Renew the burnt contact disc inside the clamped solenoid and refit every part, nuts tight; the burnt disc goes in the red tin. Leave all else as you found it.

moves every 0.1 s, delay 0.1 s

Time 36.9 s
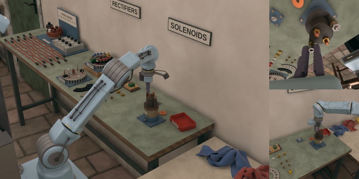C529 R516732663500600500504500400011e480669591

R499480501500505500500
R495470505500510500500
R490466510500515500500
R485473516500517499500
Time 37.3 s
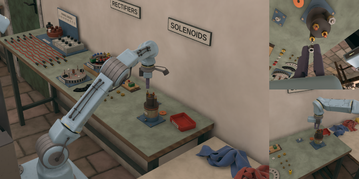C529 R515724664500600500496500400011e477668592

R482487520500517499500
R479506524500519500500
R478521525500522500500e497510517
R480535523500525500500e500511515
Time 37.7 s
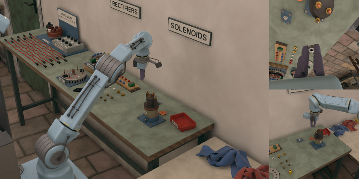C529 R507718672500600500470500405011e472667599

R483544520500528500500e501512514
R486549515500529500500
R489551511500529500500
R492551508501528500500
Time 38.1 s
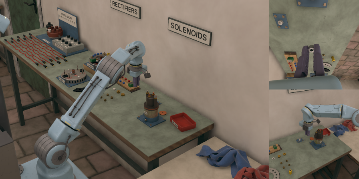C529 R500736681500600500435500424011e473673605

R493552507501527500500
R496548505500524500500
R497545503500521500500
R499535501500516499500
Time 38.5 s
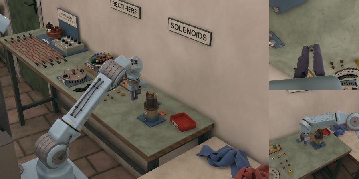C529 R497757684499600500411500455011e474680610

R500524500500510499500
R499516501500505500500
R500510501
R500505500
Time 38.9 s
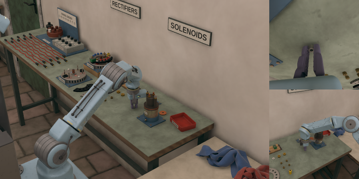C529 R497769685500600500404500471011e475684614

hold
hold
R500501500500500500511
hold
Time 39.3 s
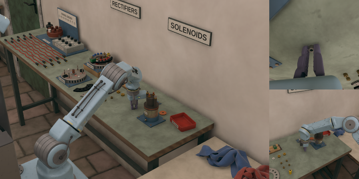C529 R497770685500600500404500471011e475685614

hold
hold
R500495499500501500500
R499486499500503500500
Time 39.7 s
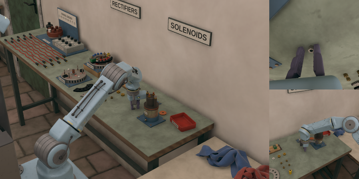C529 R497771685500600500404500471022e475685614

R499473498500509500500
R501461498500517500500
R504453496500524500500e491480490
R508451494500528500500
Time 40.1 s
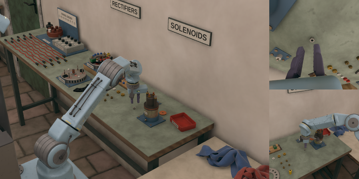C529 R497757684500600500401500489022e473679612

R511453490500530500500
R513452487500531500500
R517456484499530500500
R521461481499530500500
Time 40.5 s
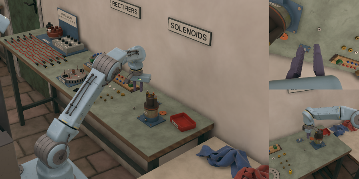C529 R502736679500600501406500534022e468670606

R521468479500527500500
R521479478500522500500
R518496482500517500500
R514511486500514500500
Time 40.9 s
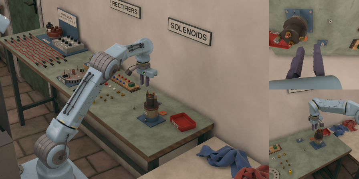C529 R511725670500600500425500566022e467665602

R508518491500511500500
R505520497500509500500
R503517499500506500500
R501512498
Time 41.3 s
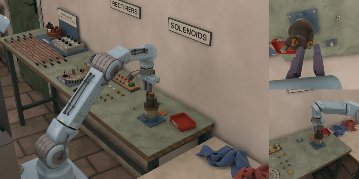C529 R514732667500600500437500578022e469666600

R501506498
hold
hold
hold
R500500500500500500487
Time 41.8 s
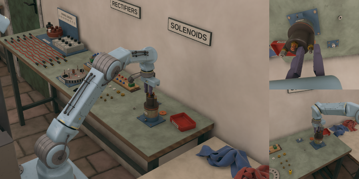C529 R515734666500600500438500578022e470666600

hold
R500500499
R500500499499500500494
hold
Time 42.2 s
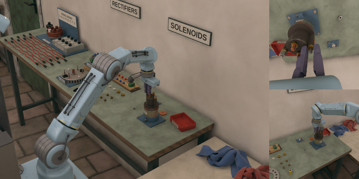C529 R515734666500600500438500578013e470666600

R500500500500500500500
R500500500501500500504
hold
hold
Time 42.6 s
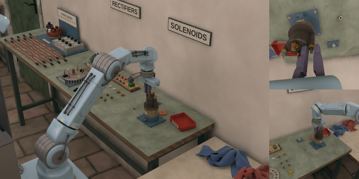C529 R515734666500600500438500578013e470666600

hold
hold
R500492500
R500484500
R499477501500504500500
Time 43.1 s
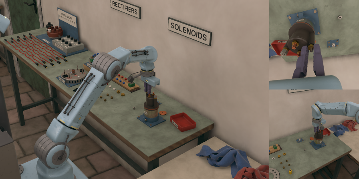C529 R515732666500600501438500578013e469666600

R497476502499508500500
R493481503499510500500
R487489506500512500500
R481505509500517500500
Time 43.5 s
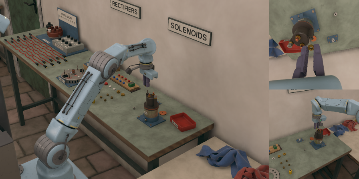C529 R512723667500600500447500585013e467664600

R476520511500522500500
R474532512500527500500e492500507
R476536511500529500500
R479541509500531500500
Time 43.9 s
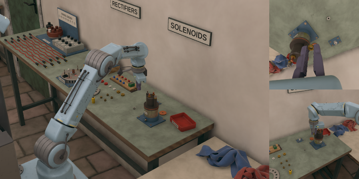C529 R502733672500600500480500598013e462663603

R480542509500532500500
R483543507500532500500
R486545506500531500500
R489544504500528500500
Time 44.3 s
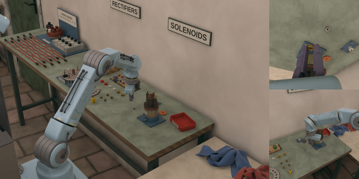C529 R494751675500600500527500596013e459666609

R492541503500524499500
R496532501500517499500
R498522500500510500500
R500514500501505500500
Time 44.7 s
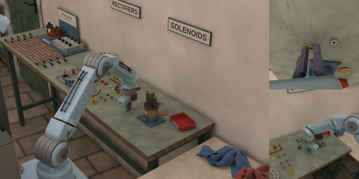C529 R491767677500600500555500584013e458672616

R499510500
R500505500
hold
hold
R500501500500500500510
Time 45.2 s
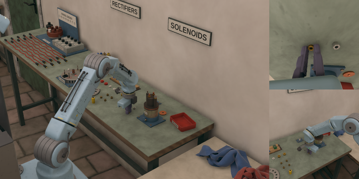C529 R491771677500600501558499582013e458673618

R500501500500500500509
hold
hold
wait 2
R501494500500501500500
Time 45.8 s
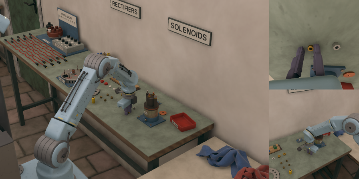C529 R491771677500600500557500582022e458673618

R502485501500502500500
R504473500500505500500
R507461498500510500500
R511454494500513500500
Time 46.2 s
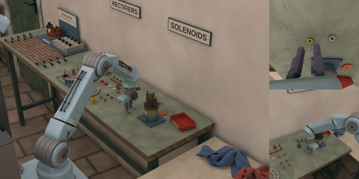C529 R493762677500600500562500578022e457671616

R514452491500514500500
R518453488499515500500
R520454486500516500500
R524456484500517500500
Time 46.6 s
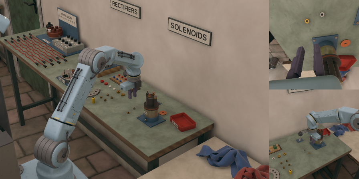C529 R499742672500600500578500563022e454664610

R527458482500517500500e507493486
R529462481500517500500
R531466480500517500500
R532472479500515500500
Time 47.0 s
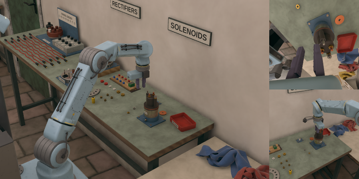C529 R511724664500600500591500541022e456660604

R532483479500513500500
R529496481500511500500
R524510484499510500500
R516522489499509500500
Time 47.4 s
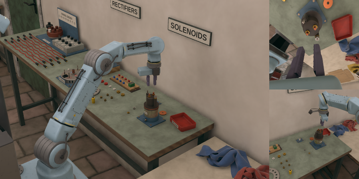C529 R524718655500600500597500523022e462662602

R508529494500508500500
R504528497500506500500
R502521499
R499514500
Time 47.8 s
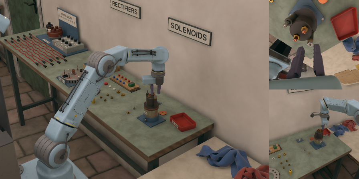C529 R527730653500600500599501513022e465664602

R497509500
R497505499
R499502500
hold
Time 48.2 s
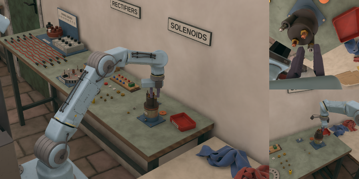C529 R526733652500600500599500513022e465665603

R500500500
hold
R500500500500500500478
hold
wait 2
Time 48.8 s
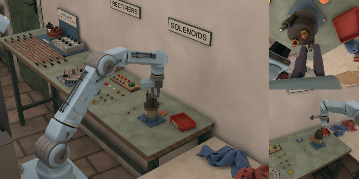C529 R526733653499600500599501513012e465665603

R500500500
hold
hold
hold
R501500500500495500500
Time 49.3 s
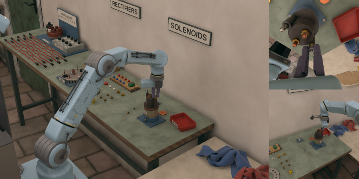C529 R526733653500600500599500513011e464664603

R501500500501490500500
R500500501501484500500
R500500501500479500500
R500500501500473500500
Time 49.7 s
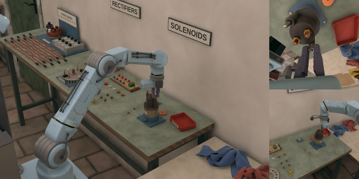C529 R526733653500600500595500530011e465664602

R500500501500467500500
R499500501500461500500
R499500501500457500500
R498500501500451500500
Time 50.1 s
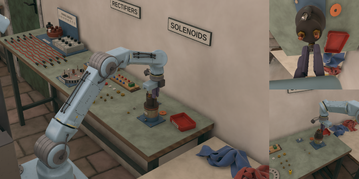C529 R526733653500600500568500574011e467664600

R498500501500446500500
R498500500500444500500e510500488
R498500500500445500500
R498500499500444501500
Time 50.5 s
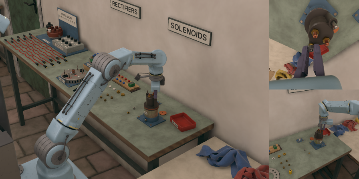C529 R525733654500600500495500600011e470664596

R498500499500445501500
R498500498500446500500
R499500498500445500500
R499500497500447500500
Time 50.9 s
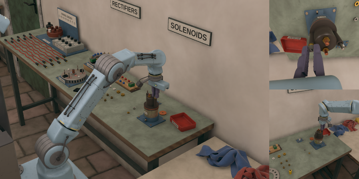C529 R524733653500600500423500564011e473664592

R500500497500446500500
R500500497500447500500
R501500497500449501500
R501500497500448501500e511504490
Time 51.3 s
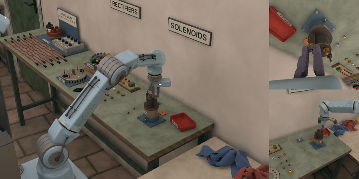C529 R523733652500600500400500490011e476664588

R502500497500447501500
R502500498501448500500
R502500498501448500500
R502500498500449501500
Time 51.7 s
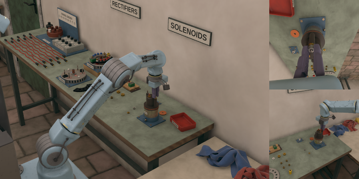C529 R524733651500600500437500422011e480666584

R502500499500456501500
R502500499500467500500
R501500499500481500500
hold
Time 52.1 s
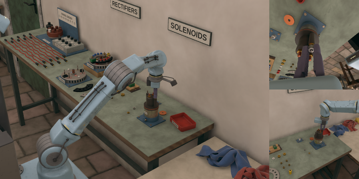C529 R525733651500600500491500400011e483668582

hold
R500500498500500500511
R500500496500502500500
R499500495500513500500
